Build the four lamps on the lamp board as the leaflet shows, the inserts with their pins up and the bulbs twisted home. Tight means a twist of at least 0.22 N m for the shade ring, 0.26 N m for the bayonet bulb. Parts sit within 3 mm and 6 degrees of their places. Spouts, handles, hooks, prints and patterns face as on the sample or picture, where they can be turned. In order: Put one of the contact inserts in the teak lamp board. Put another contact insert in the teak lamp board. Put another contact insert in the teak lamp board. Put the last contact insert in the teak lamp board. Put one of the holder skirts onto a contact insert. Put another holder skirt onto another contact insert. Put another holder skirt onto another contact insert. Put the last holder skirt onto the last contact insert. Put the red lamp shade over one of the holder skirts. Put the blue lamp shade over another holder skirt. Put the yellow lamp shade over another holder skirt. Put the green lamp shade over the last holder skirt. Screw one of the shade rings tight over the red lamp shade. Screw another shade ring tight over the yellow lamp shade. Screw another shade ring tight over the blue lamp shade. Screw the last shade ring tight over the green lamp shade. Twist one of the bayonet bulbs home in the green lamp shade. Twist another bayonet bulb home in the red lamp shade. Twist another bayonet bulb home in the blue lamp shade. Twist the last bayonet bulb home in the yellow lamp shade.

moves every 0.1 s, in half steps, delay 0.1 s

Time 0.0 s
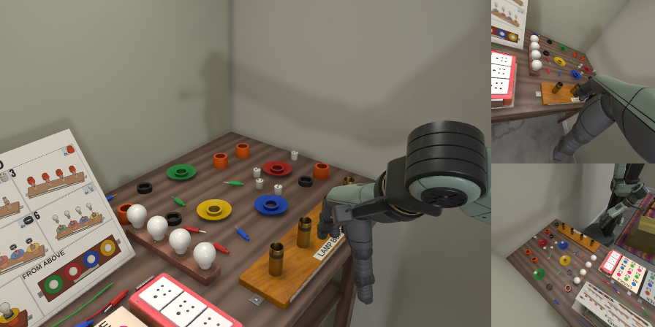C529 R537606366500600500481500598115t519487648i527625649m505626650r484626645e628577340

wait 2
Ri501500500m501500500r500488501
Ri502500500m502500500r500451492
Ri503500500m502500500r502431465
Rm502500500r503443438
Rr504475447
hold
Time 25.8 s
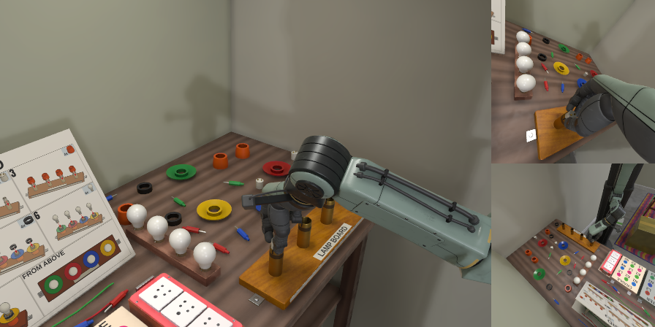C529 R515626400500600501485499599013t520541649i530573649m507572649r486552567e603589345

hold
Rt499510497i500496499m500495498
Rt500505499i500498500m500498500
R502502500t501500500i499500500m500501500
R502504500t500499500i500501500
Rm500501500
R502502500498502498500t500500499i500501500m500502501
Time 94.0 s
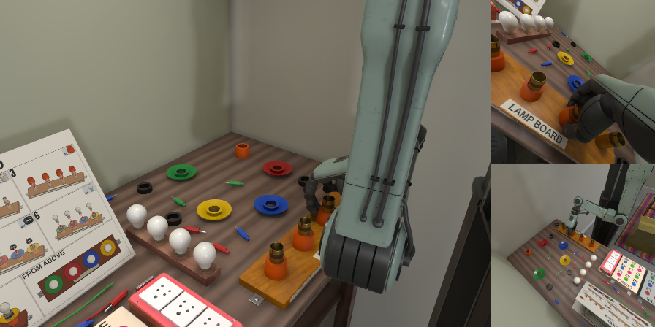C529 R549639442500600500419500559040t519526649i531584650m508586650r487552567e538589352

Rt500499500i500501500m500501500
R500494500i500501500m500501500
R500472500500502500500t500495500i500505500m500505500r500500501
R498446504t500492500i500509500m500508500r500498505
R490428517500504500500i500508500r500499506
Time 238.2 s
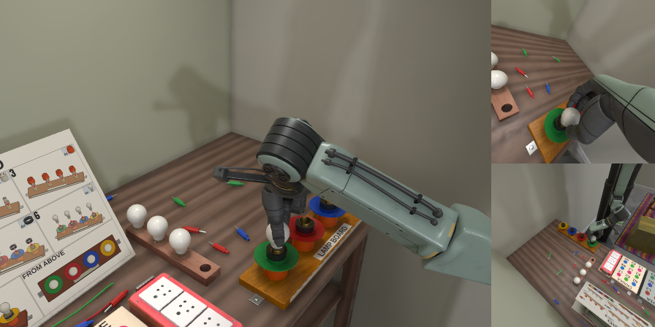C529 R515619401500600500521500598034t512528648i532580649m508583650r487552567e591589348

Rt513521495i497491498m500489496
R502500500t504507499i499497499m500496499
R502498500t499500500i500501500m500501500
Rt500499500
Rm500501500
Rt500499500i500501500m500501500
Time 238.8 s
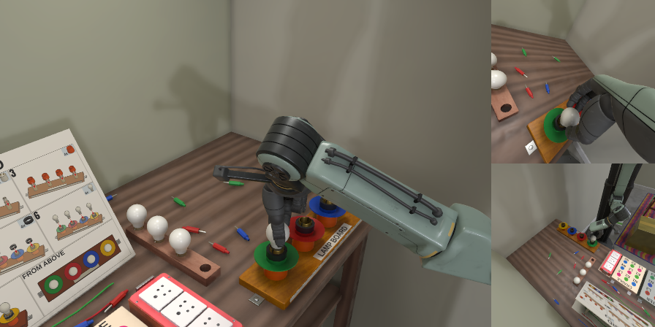C529 R515618401500600500522500598038t511526648i533582650m508584650r487552567e591589348

R498496500t500498500i500503500m500503500
R488478503500498500500t503494500i499508500m500506500r500498504
R473462505500494500500t505492500i499511500m500508499r500497507
R444474514500492500500t506494500i499508500m500507499r500497509
R417498521500490500500t505497501i499504500m500504500r500499507
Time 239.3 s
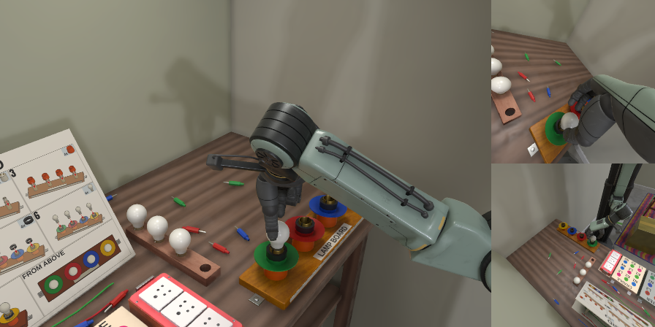C529 R508613402500600500518500598055t516518648i532593650m508593649r487549574e584588350

R405514526500488500500r500500505
R403520526500490500500r500500503
R405522524500490500500t501501500
R407524524500488502500r500500501
R411522523500490504500
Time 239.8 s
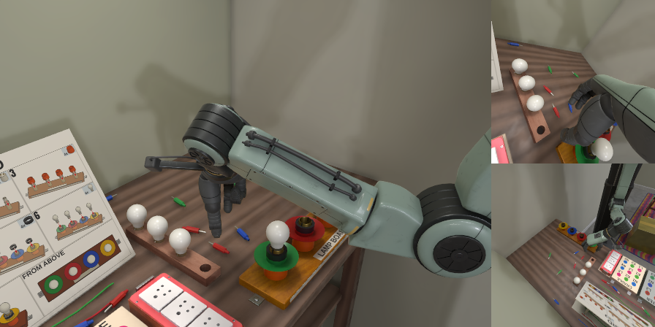C529 R482618409501600500508500600057t519518649i531594650m508594650r487548579e563582356

R419520521502490502500
R434516517502492502500
R453512511500494502500
R475506505
R492502501
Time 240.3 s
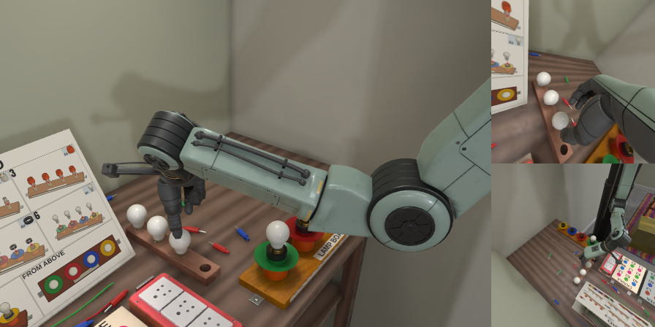C529 R466622413501600500502500600057t519518649i531594650m508594650r487549580e551576359

hold
hold
hold
hold
R500524500
R502544500
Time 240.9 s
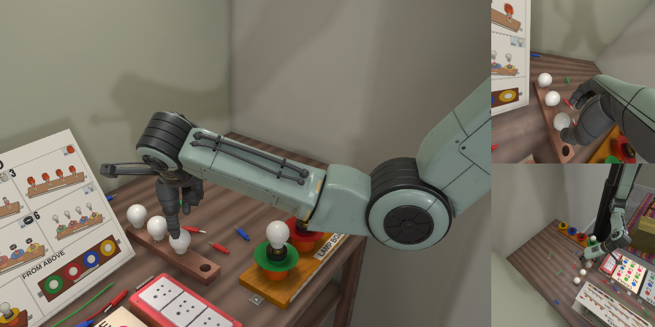C529 R466623413500600500502500600057t519518649i531594650m508594650r487549579e552576359

R502548500
R500540502
R500524500
hold
R500500500
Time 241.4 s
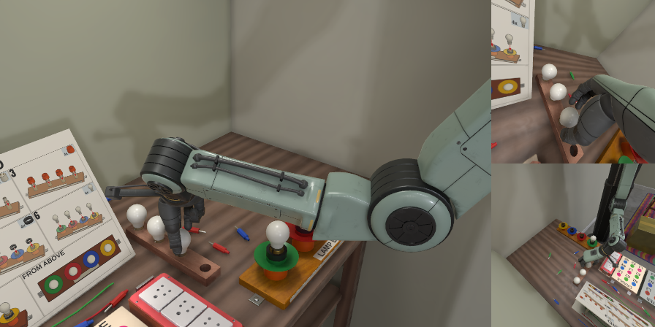C529 R466633413500600500502500600057t519518649i531594650m508594650r487549580e552576359

hold
hold
R500502500t500502500i500498500m500498500
R500504500t500505500i500495500m500495500
Rm500495500
Rt500504500i500495500m500495500
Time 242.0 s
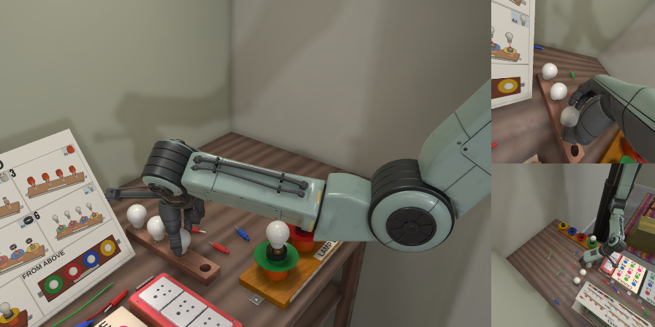C529 R466634413500600500502500600049t519522649i531590650m508590650r487549580e552576359

Rt500504500i500495500m500495500
Rt500504500i500496500m500495500
Rt500504500i500496500m500495500
Rt500499500i500496500m500495500
Rt500503499i499499500m500499499
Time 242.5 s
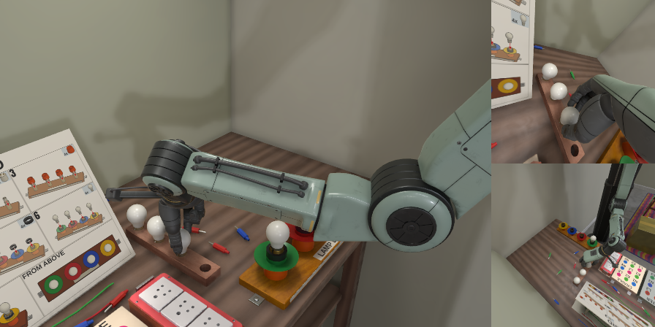C529 R466633413500600500502500600040t520525649i531584650m508583650r487549580e552576359

Rt501511498i499498499m500497498r500500498
Rt501518497i499495499m500495498r500500496
Rt501518496i499492498m500492497
R500496500t501517496i499491498m500491497r500500497
R500476500i499490498m500490497r500500497
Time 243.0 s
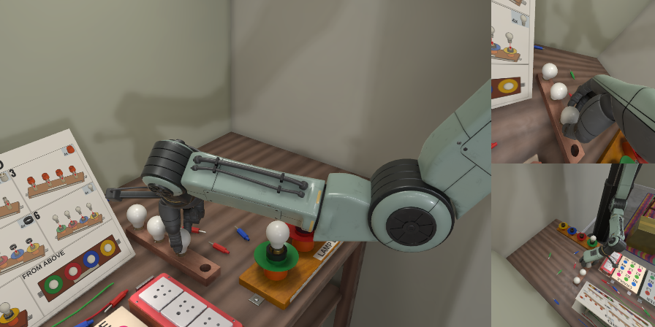C529 R466633413500600500502500600037t520528648i531584650m508583649r487549575e552576359

R506458501500498500500r500500497
R526462503500484500500t501517496i499491498r500501497
R548476505500470500500m500492498r500501497
R560482506500464500500
R559480508500464500500r500501497
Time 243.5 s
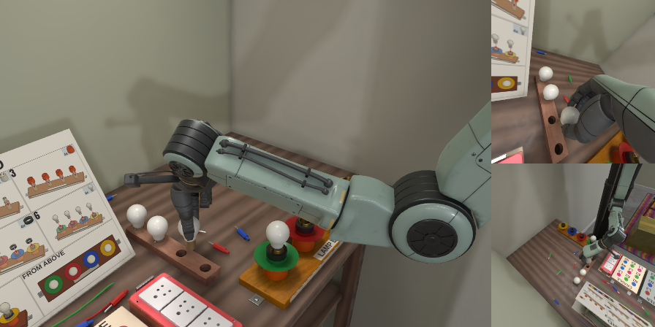C529 R475625414500600500483500599037t520527648i531583650m508583650r487550571e564582358

R557482508500464500500
R555482508500464500500
R558482506500464500500r500501499
R560482506500464500500
R557482508500464500500
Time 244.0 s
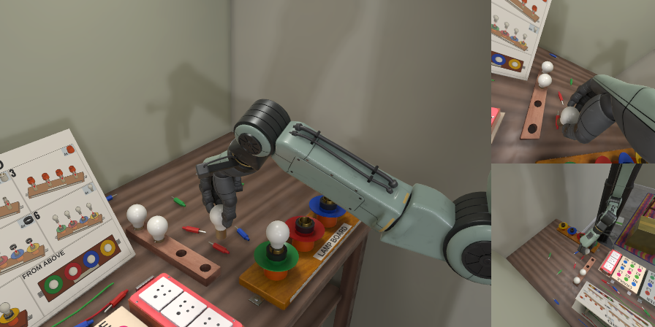C529 R491619416500600500450500586037t520527648i531583650m508583650r487551568e583588354

R557482508500464500500
R558482506500464498500
R558482506500466498500
R556482506500466500500
R555482508500464500500
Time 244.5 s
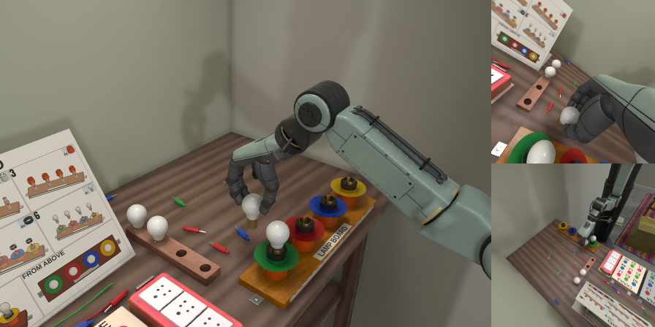C529 R507614418499600500423499564037t520527648i531583650m508583650r487551568e594589351

R557482508500464498500
R557482508498464498500
R557484508498464498500
R558484506500464498500
R558488506500464498500
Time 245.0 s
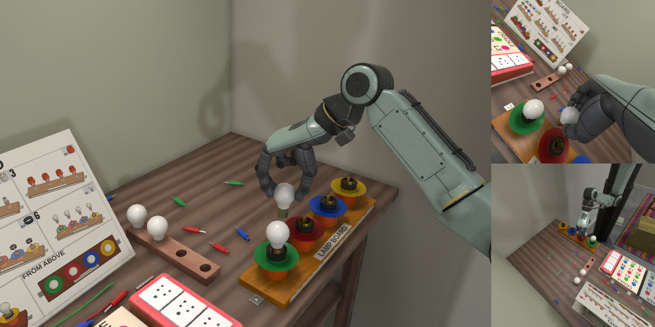C529 R523609420499600501406499534037t520527648i531583650m508583650r487551568e597590351

R555494508498466498500
R540508506498472498500
R520518504498480498500
R508516501498488498500
hold
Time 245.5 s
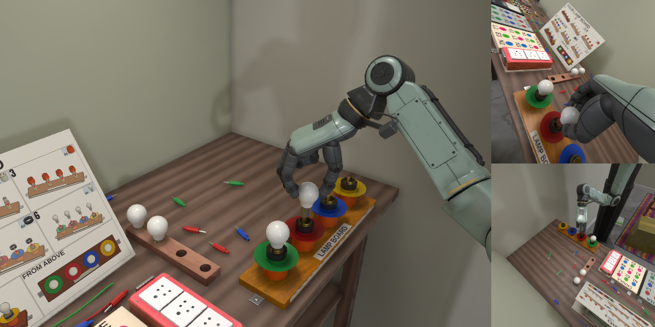C529 R532611421500600500401500511037t520527648i531583650m508583650r487551568e597589353

hold
hold
hold
R500504502
R498508502
R498510502
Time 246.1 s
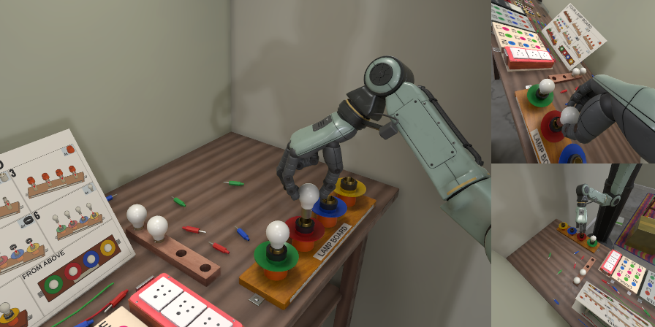C529 R532611422500600500401500511037t520527648i531583650m508583650r487551568e597589353

R500510502
R500510502
R500508500
R500506500
R500504500
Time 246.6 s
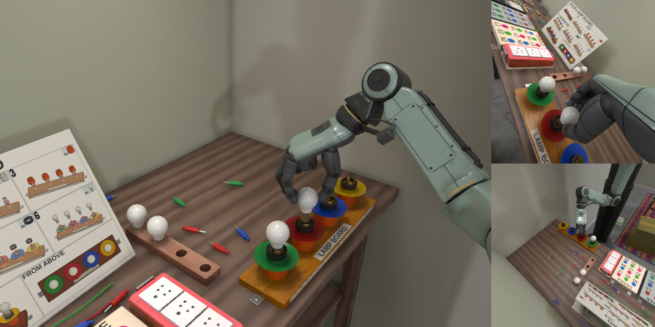C529 R532614422500600500401500511037t520527648i531583650m508583650r487551568e597589353

R500504500
R500506500
R500508500
R500508500
R500510500
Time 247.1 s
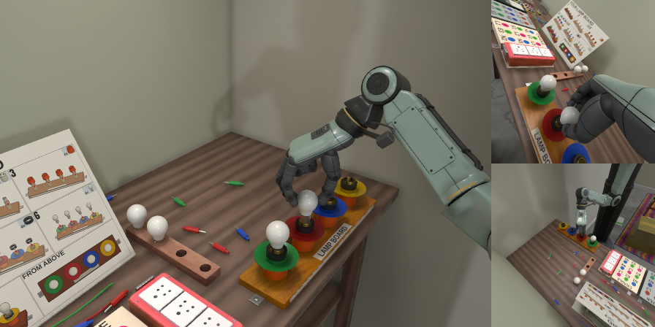C529 R532616422500600500401500511037t520527648i531583650m508583650r487551568e598590352

R500510500
R500510500
R500512500
R500510500
Rt499518496
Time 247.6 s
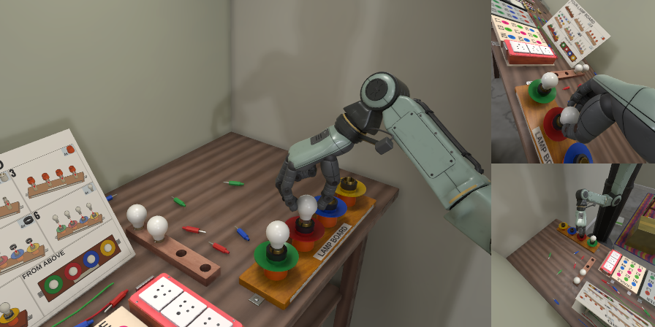C529 R532619422500600500401500511037t520527648i531583650m508583650r487551568e598590351

R500500500
hold
hold
hold
hold
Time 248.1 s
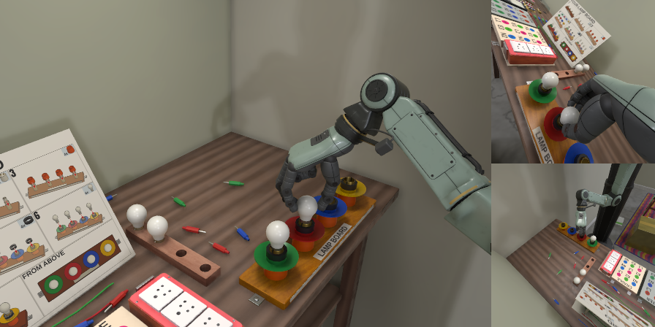C529 R532618422500600500401500511037t519527648i531583650m508583650r487551568e598590351

hold
R500500502500530500500t501525494i499488497m499488496
R500500502500560500500t501527493i499487497m499487496
R500500500502568500500t502528493i498487497m499486496
R502500500502566500500
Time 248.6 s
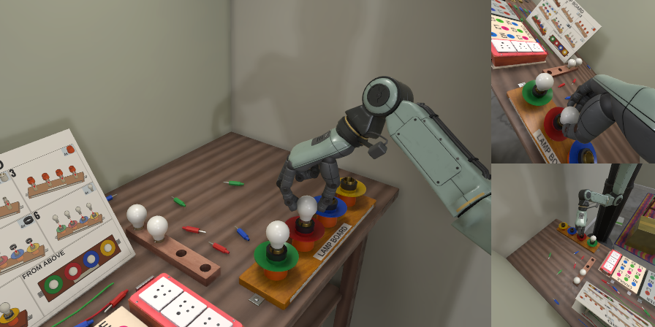C529 R532618422501600499408501539036t519528648i532583650m508582650r487551568e602590343

R502500502502562502500
R500500502502560502500
R502500500502560500500
R502500500500560500500
R500500502500558500500
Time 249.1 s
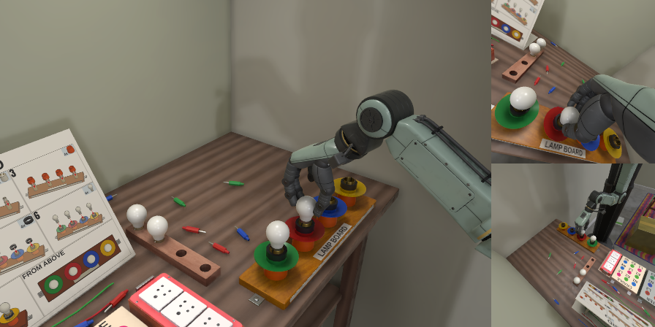C529 R532619422500600500446500584036t520528649i531583650m507582650r487551568e607589339

R502500502500558500500
R502500500500562500500
R502500500500566500500
R502500500500568498500
R502500500500570498500
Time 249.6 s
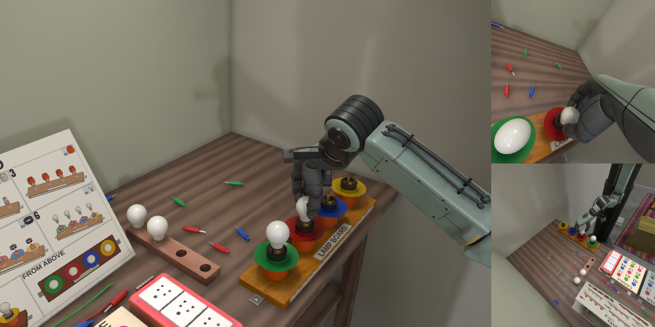C529 R532619421499600500502500600036t517528649i531583650m508582650r487551568e601590345

R504500500500568500500
R504498498500560500500t507528492m500486494
R504500498498548498500
R502500500498528498500t511527493
hold
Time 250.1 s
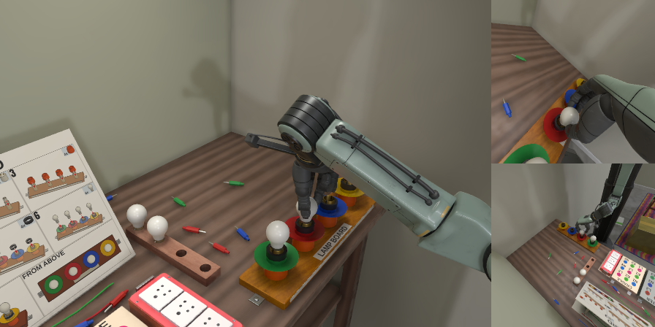C529 R532618421500600501553499585033t512529648i532581649m508581649r487551568e590589351

Rt514527493i497489497
hold
Rt511521495i498491498m499491497
R500500500t503507499i499497499m500497499
Rt499500500i501500500m500501500
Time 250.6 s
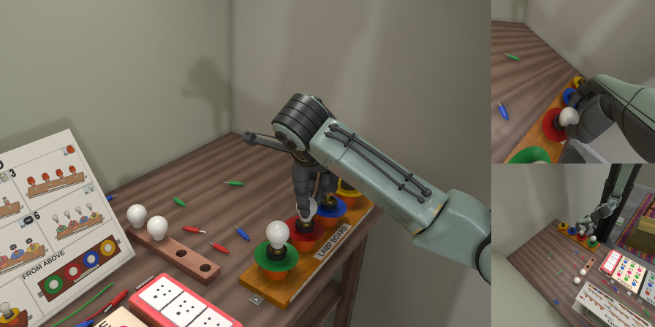C529 R533618421500600501554499584033t513529648i532582649m508580649r487551568e590589352

R500500500t499499500i500501500m500502500
hold
Rt500499500i500501500m500502500
R498496502t500497500i500503500m500503501
R491476507498496500500t502493500i500507500m500507501r500499503
R478460516500492500500t505492500i499510500m500509500r500498507
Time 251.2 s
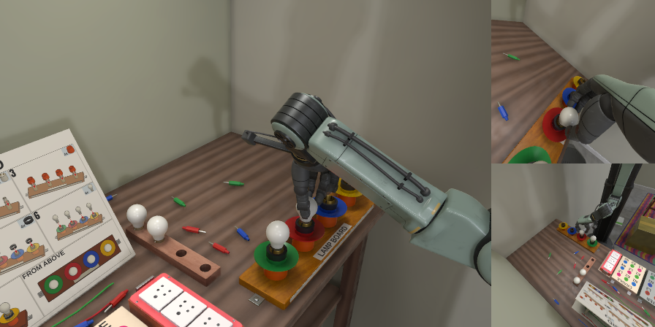C529 R532617422500600500554500584041t512525648i532585650m508584650r487551568e588589353

R454468535500490500500t505494500m500508500r500497508
R434488553500490500500t504497500m500505500r500499507
R423502564500488500500t503499500r500500505
R421510564500488500500r500500503
R423512562500488502500
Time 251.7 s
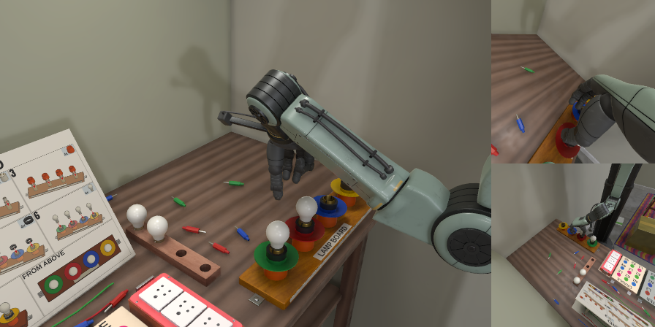C529 R516613434501600500545500589057t519518648i531594650m508594650r487549579e572584363

R421512560502488502500
R416512551502488502500
R410514536502488502500
R404514512502486502500
R405514484502486502500
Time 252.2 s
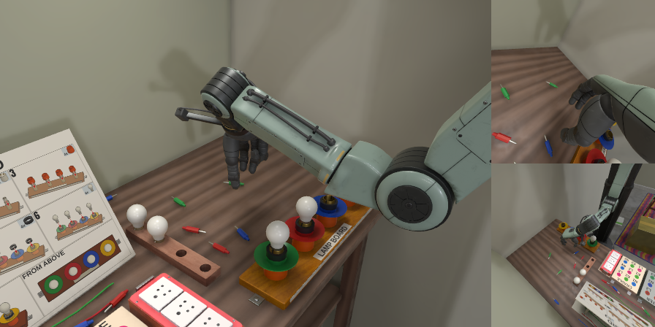C529 R493616448501600499535500594057t519518648i531594650m508594650r487548579e556575373

R410514460502490502500
R414514444502492502500
R416512441
R418512443500498502500
R423512445
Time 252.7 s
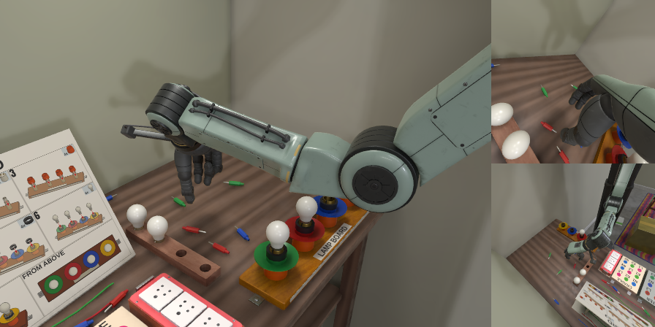C529 R468620435500600501528499596057t519518648i531594650m508594650r487548579e541566370

R431510450
R444506460
R459504471
R479504486
R492500495
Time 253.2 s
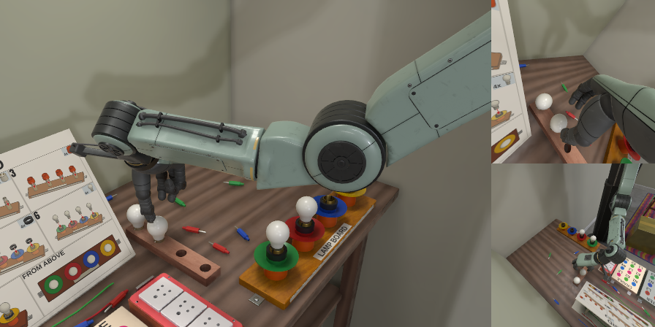C529 R453622424500600500528500596057t519518648i531594650m508594650r487548579e530557367

R500500500
hold
hold
hold
R500522500
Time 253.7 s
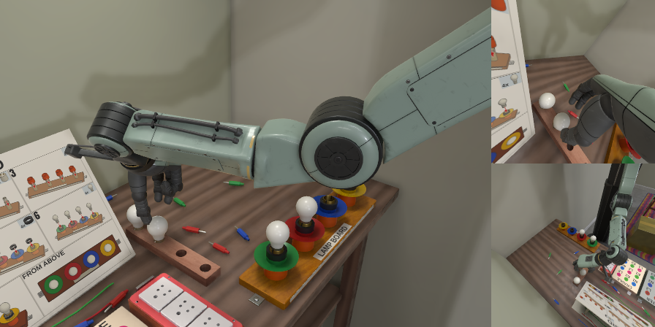C529 R452622424500600500528500596057t519518648i531594650m508594650r487548579e530558367

R500544500
R502548500
R500538500
R500522500
R500508500
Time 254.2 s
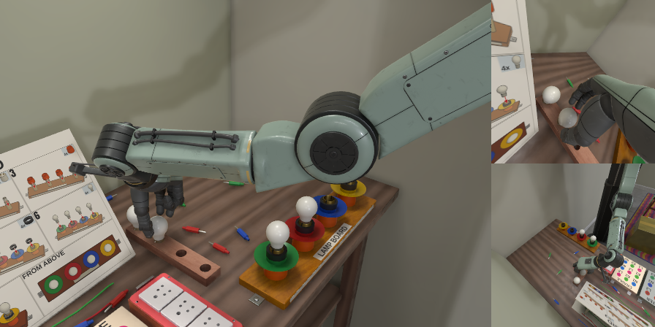C529 R453632424500600500527500596057t519518648i531594650m508594650r487548579e528555368

hold
hold
hold
R500504500t500502500i499499500m500499500
Rt500505500i499495500m500495500
R500502500
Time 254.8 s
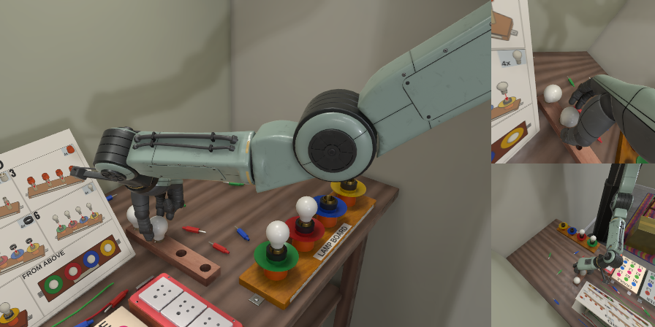C529 R453633424500600500528500596055t519519648i531593650m508593650r487548579e528555368

Rt500504500i500496500m500495500
Rt500504500i500496500m500495500
Ri500496500m500495500
Rt500503500i500496500m500495500
Rt500503500i500496500m500495500
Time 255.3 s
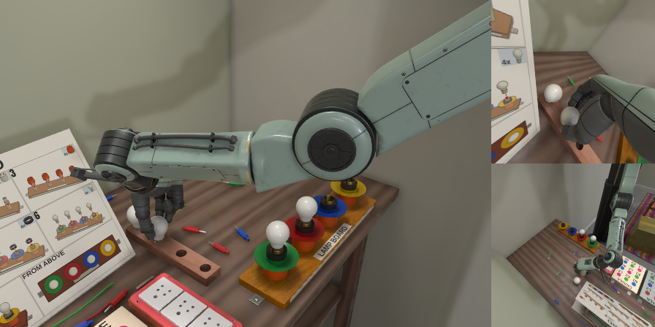C529 R453634424500600500528500596041t519525648i530586650m508585650r487548579e528555368

Rt500499500i500496500m500501500
Rt501500500i500501500m500499500
Rt501507499i500499500m500496499r500500499
Rt501515498i500496499m500493498r500500496
R500496500t501519496i499492498m500491497
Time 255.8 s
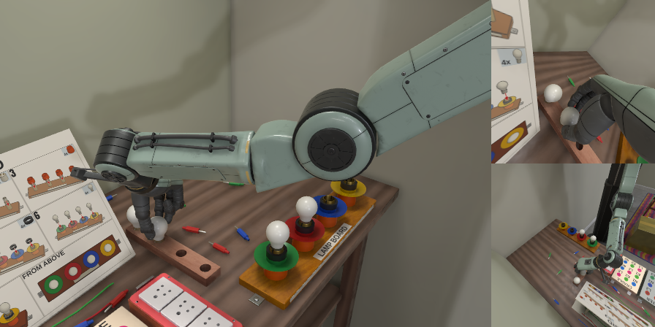C529 R453634424500600500528500596039t520525648i531584650m508583650r487548579e528555368

R500478500r500500496
R502458502i499491498m499490497r500500497
R514456504500492500500r500500497
R526464505500484500500r500501497
R534470506500480500500
